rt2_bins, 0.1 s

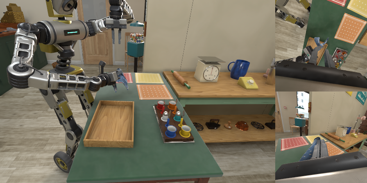R 441 20 224, 6 100 0, 93 -6 36, 2. L 400 54 392, 0 0 -100, 80 59 0, 22. Base. Camera 909 -700 543, -38 80 -46, 89 45 4

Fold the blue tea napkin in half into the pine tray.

0 128 128 128 128 128 128 255 127 130 133 128 128 128 205 128 128 128
